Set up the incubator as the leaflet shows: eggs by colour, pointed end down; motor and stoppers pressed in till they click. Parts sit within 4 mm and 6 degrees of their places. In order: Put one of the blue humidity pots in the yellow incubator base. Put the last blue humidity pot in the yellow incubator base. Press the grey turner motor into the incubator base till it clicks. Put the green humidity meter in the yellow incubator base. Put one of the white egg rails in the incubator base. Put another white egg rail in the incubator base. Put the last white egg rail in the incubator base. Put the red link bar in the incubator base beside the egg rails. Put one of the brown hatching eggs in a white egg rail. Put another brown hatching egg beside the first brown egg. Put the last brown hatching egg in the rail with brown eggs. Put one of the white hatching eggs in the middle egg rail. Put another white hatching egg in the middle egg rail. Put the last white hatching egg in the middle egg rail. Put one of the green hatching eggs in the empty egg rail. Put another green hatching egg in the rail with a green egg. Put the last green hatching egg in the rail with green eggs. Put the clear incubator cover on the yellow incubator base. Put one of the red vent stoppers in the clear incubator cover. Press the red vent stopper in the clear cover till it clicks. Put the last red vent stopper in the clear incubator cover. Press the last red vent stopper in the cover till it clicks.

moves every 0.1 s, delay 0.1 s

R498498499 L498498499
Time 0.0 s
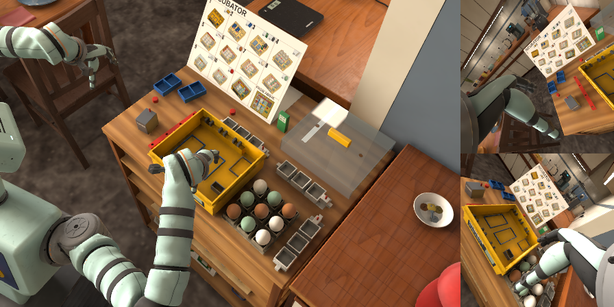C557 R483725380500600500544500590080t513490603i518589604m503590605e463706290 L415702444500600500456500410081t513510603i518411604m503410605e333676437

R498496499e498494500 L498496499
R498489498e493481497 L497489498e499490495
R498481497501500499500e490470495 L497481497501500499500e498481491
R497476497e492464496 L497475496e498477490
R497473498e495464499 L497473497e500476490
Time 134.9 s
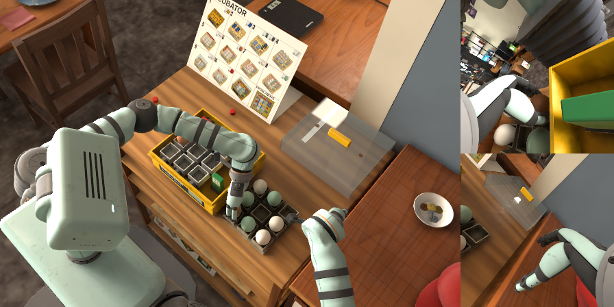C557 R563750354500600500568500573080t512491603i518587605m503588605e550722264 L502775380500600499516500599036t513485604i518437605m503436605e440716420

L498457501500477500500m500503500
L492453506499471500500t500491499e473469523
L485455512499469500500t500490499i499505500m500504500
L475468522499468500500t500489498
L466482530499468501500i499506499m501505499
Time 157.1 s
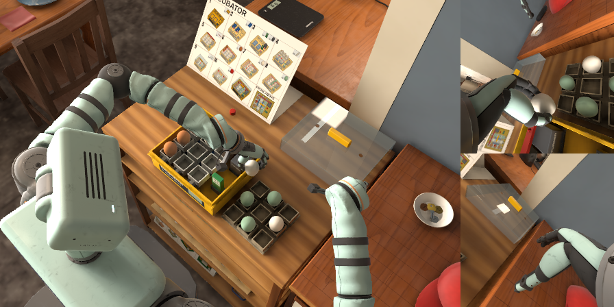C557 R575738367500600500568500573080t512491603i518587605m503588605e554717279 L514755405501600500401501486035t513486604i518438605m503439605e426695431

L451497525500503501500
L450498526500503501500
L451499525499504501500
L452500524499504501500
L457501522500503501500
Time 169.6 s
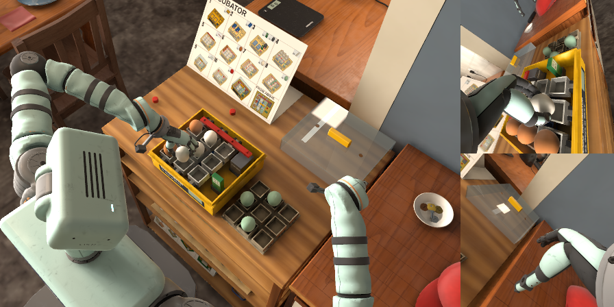C557 R574738367500600500568500573080t512491603i518587605m503588605e554717279 L464757416501600500400501495036t513485604i518436605m503436605e373689435

hold
L500499498
hold
L500498499
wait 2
L499504499500500497500
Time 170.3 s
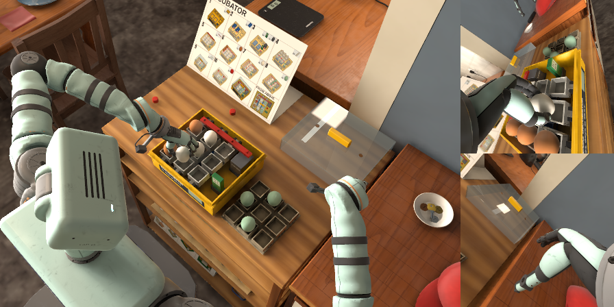C557 R574738367500600500568500573080t512491603i518587605m503588605e554717279 L464757416501600500400501495036t513485604i518436605m503436605e374689435

L498509499500500494500
L497510499
L498510499500500498500
L499510499e503506501
L499510499e504505501
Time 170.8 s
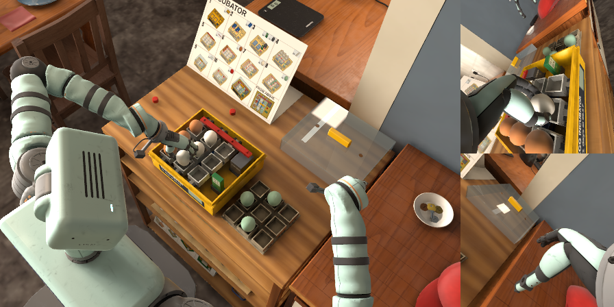C557 R574738367500600500568500573080t512491603i518587605m503588605e554717279 L464762416507600500400507495036t513485604i518436605m503436605e372693435

L500507499
L499504499
L499502499
hold
hold
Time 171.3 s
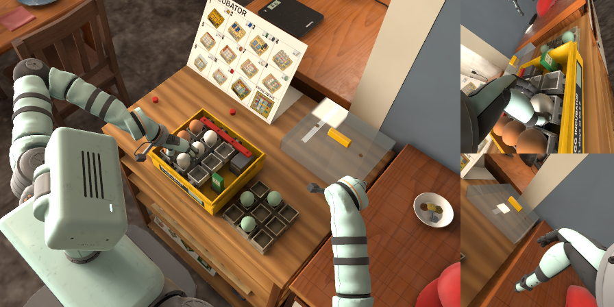C557 R574738367500600500568500573080t512491603i518587605m503588605e554717279 L464765416507600500400507495036t513485604i518436605m503436605e373695435

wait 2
Lt501495500i500503500m500502500
Lt500499500i500500501m500501500
Lt500501500i500499500m500499500
Lt500501500i500498500m500498500
Lt500502500m500497500
Lt500503500i500497500m500497500
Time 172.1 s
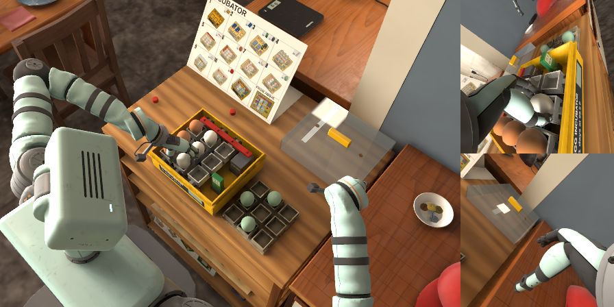C557 R574738367500600500568500573080t512491603i518587605m503588605e554717279 L464765416507600500400507495039t513486604i518435606m503435605e373695435

Lt500506500i500494500m500495500
hold
Lt500504500m500497500
hold
L499494500
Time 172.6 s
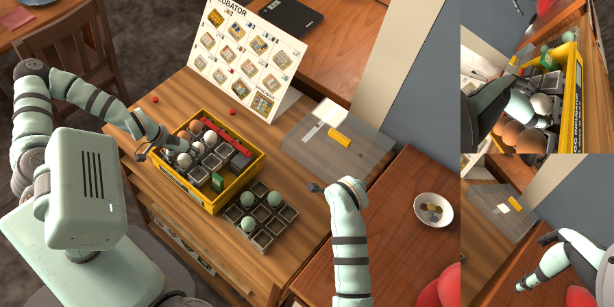C557 R574738367500600500568500573080t512491603i518587605m503588605e554717279 L464766416507600500400507495050t512492604i518429606m503430605e373695435

L499485499
L505478496500499500500m500499500
L516474491500498499500
L528478484500497498500t500501500
L538488479501497498500
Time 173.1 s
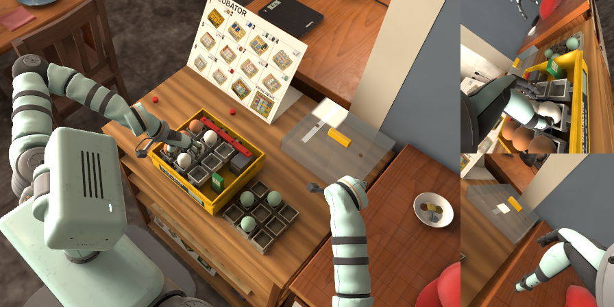C557 R574738367500600500568500573080t512491603i518587605m503588605e554717279 L467757415507600500400507494052t512493604i518428606m503429605e375691435

L544495476501496498500i500499500m500499500
L545498475500496497500e556516503
L545499475501496497500t500501500m500499500
L545498475501496497500
L543500475501496497500t500501500i500499500m500499500
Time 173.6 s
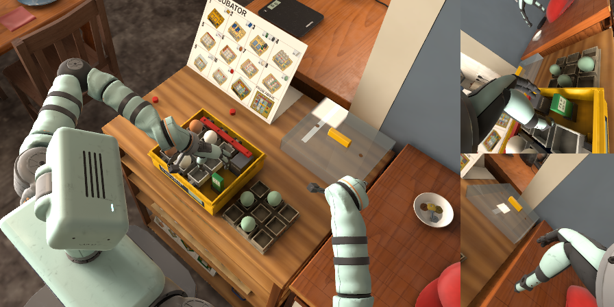C557 R574738368500600500568500573080t512491603i518587605m503588605e554717279 L491755402510599501401510487054t512494604i518428606m503428605e402699438

L541504476501496497500
L535510480501497497500
L524518486
L513521492
L504518497
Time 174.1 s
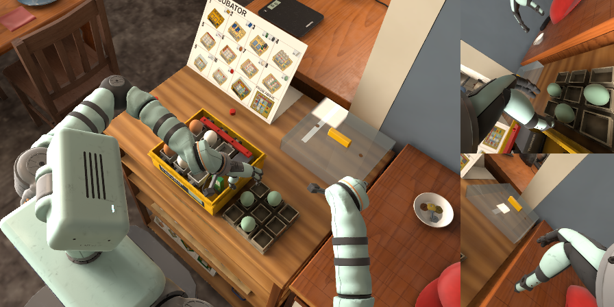C557 R575738367500600500568500573080t512491603i518587605m503588605e554717279 L512761390513599503403514481055t512494604i518427606m503427605e426710430

L499511499
L498504500
hold
L499499500
hold
hold
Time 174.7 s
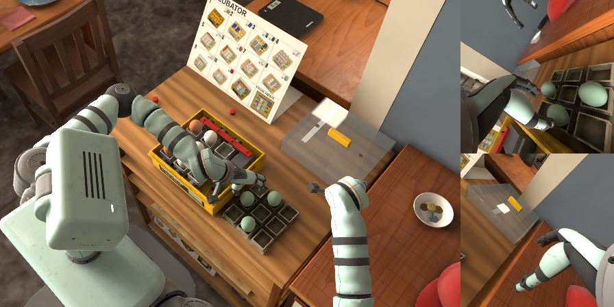C557 R574738367500600500568500573080t512491603i518587605m503588605e554717279 L513765390514599503403515481055t512494604i518427606m503427605e426712429

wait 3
L498498500
hold
L498499500
hold
hold
L497506500499500499500e499503500
L496515500
L497520500
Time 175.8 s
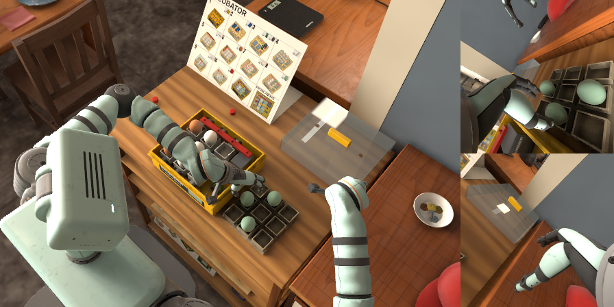C557 R574738367500600500568500573080t512491603i518587605m503588605e554717279 L513768390515599503403515481055t512494604i518427606m503427605e425713430

L498522500
L498518500
L498512499
L498505499
L499500500
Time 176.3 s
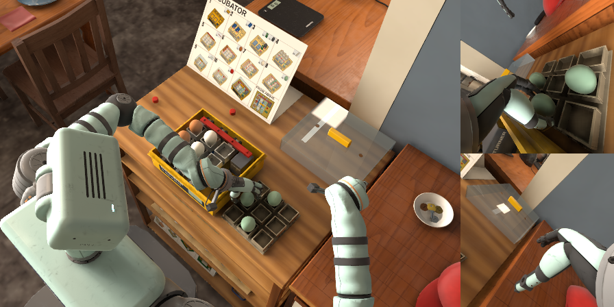C557 R574738367500600500568500573080t512491603i518587605m503588605e554717279 L512778390515599502403515481055t512494604i518427606m503427605e424720428

hold
Lt500494500i500504500m500506500
Lt500488500i500510500m500511500
Lt500488500i500511500m500512500
Lt500498500i500504500m501500500
Lt501496500i499502500m501501500
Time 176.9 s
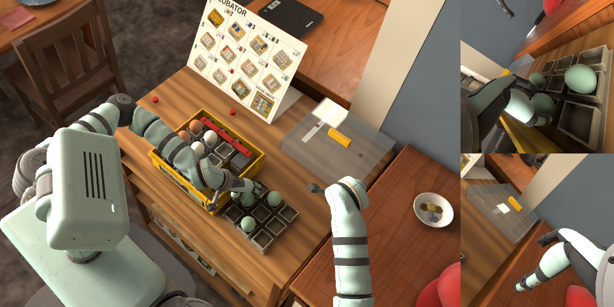C557 R574738367500600500568500573080t512491603i518587605m503588605e554717279 L512778390515599502403515481038t512486605i518435606m503436605e424721428

Lt501492499i499503499m500502499
Lt501491498i500504499
Lt500494499i500503499
L499494500t500493499i500506499m500504500
L499485500
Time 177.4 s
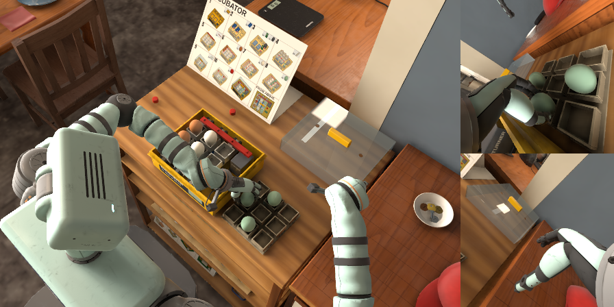C557 R574738367500600500568500573080t512491603i518587605m503588605e554717279 L512778390515599502403515481036t513484604i518435605m503436605e424720428

L498473500500501500500
L498460501500502500500e500470508
L495455508500503500500e494463511
L489458520500504500500t500491498e482463513
L483469532500505500500t500490498i500506499
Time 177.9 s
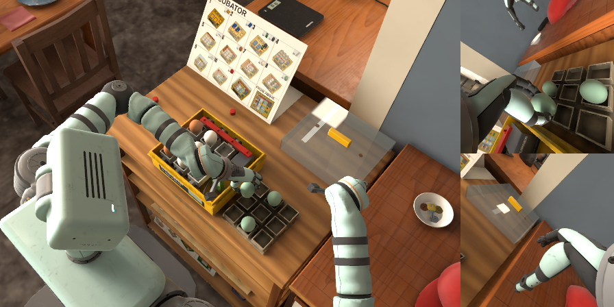C557 R575738367500600500568500573080t512491603i518587605m503588605e554717279 L511760393515599502402515485035t513484604i518436605m503437605e420705433

L479483542500505500500t500489498i500507499m501504499
L477493547500504500500
L476497547500504500500
L478499543500504500500
L482501536500503500500
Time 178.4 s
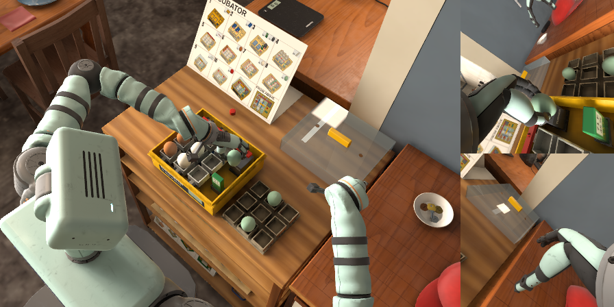C557 R574738367500600500568500573080t512491603i518587605m503588605e554717279 L501754414516599501402516493035t512484604i518436605m504437605e404697438

L487503527
L491506516
L495505507
L498502502
hold
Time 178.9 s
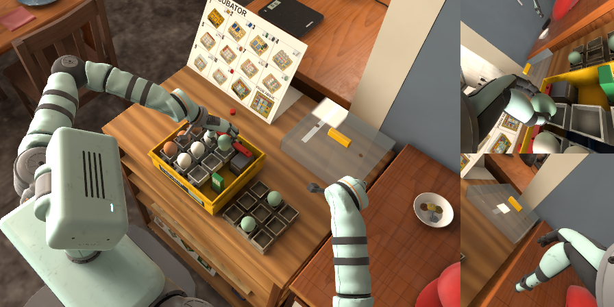C557 R574738367500600500568500573080t512491603i518587605m503588605e554717279 L495756427516599500401516495035t512484604i518436605m504437605e395695438

hold
hold
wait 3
L500498498
hold
hold
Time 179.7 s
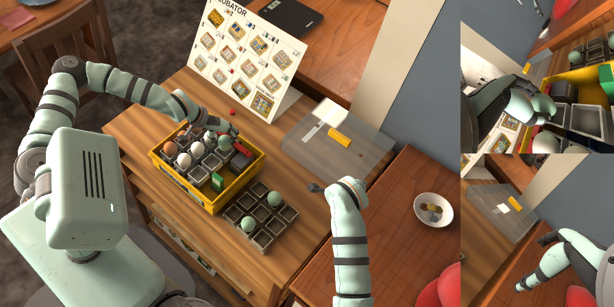C557 R574738367500600500568500573080t512491603i518587605m503588605e554717279 L495757427516599501401516495035t512484604i518436605m504437605e396696438

hold
L498503500500501497500
L497508500500501495500t502489498
L498510499
L498510499
L499510499500500499500
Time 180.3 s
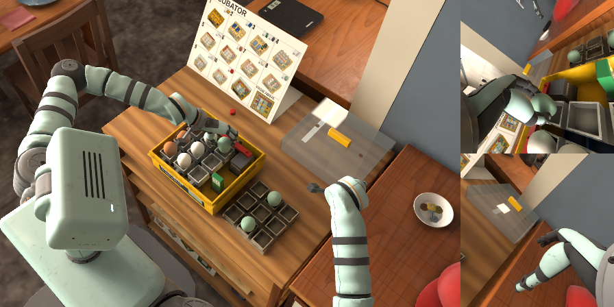C557 R574738367500600500568500573080t512491603i518587605m503588605e554717279 L495760427520598500402520496035t513484604i518436605m504437605e394699438

L500509499
L499507499
L499504499
L499502499
hold
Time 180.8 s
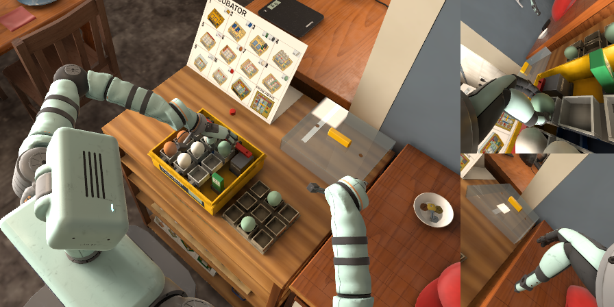C557 R574738367500600500568500573080t512491603i518587605m503588605e554717279 L495765427521598500402521496035t513484604i518436605m504437605e394703438

hold
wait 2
Lt500495499i499503499m500502499
Lt500499500i500500501m500501500
Lt500501500i500499500m500499500
Lt500502500i500499500m500498500
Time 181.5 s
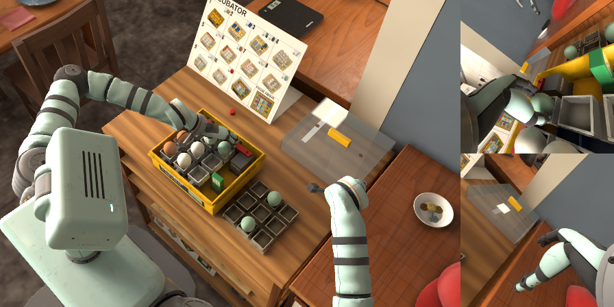C557 R574738367500600500568500573080t512491603i518587605m503588605e554717279 L495765427520598500402520496036t513484604i518435606m504436605e394703438

Lt500503500i500498500m500498500
Lt500504500i500497500m500497500
Lt500509501i500494500m500494500
Lt501510501
Lt501510500
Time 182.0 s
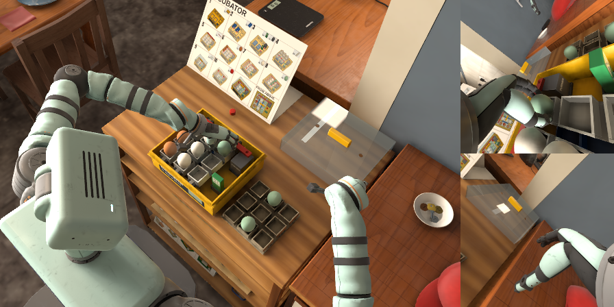C557 R574738367500600500568500573080t512491603i518587605m503588605e554717279 L495765427520598500402520496046t512489604i518430605m504431605e394703438

Lt501508500
Lt500504500
Lt500499500
L499494500t500496500
L499486500
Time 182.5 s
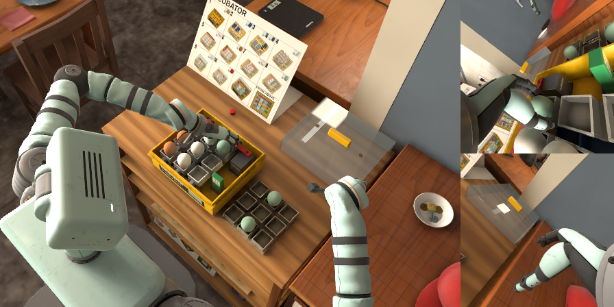C557 R574738367500600500568500573080t512491603i518587605m503588605e554717279 L495765427521598500402521496055t513496605i518428605m504429605e394703438

L503480495500500501500t500497500i499503500m500501500
L511476487500500502500t499499500i499500500m500499500e515483501
L521479479500501503500i500499500
L530486471500501505500
L535492467500500505500t500501500
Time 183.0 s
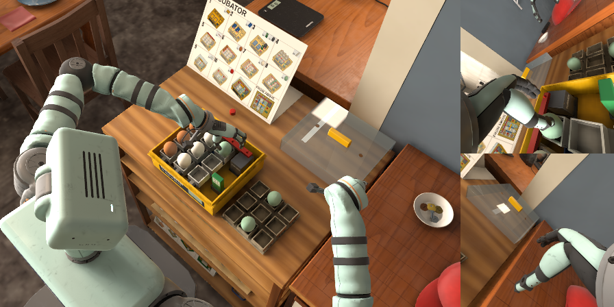C557 R574738367500600500568500573080t512491603i518587605m503588605e554717279 L502756421517599500401517497053t513493605i518428605m504428605e400697438

L536496466500500504500
L536498465500501504500i500499500m500499500
L535500465501501504500
L534503466501501504500
L533507468500501504500
